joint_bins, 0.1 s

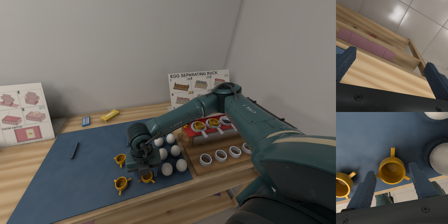R joints 85 35 -102 118 -101 79 104, 358 -99 44, 0 0 -100, -32 -95 0, 54. L joints 47 103 -39 114 101 -94 15, 314 474 208, 0 0 -100, 0 100 0, 110. Torso joints 387. Base. Head -31 35. Camera 105 -45 512, 70 -41 -58, -51 -86 0

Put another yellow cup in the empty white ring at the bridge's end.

128 128 128 128 128 128 128 125 128 128 128 128 128 128 128 255 128 128 128 128 128 128
